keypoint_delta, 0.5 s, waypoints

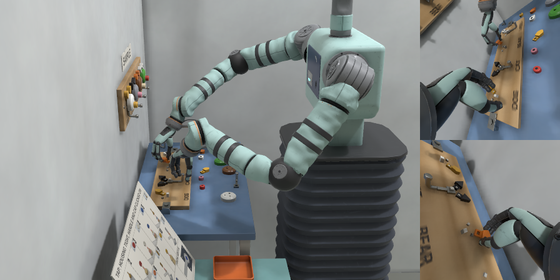R -176 747 1712, 1 100 0, -85 1 -52, 16, tips 12 24 106, 20 52 105, 5 52 105. L -95 704 1468, 0 100 -1, 72 0 -69, 31, tips 12 -17 105, 20 -61 106, 6 -61 105. Base. Camera 1639, 0 37 93, 100 1 0

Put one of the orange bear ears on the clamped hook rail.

R501503499487499491511499507t501511498i499496499m500496498 L500500500503500497497500503t500500500m500501500 B500500500
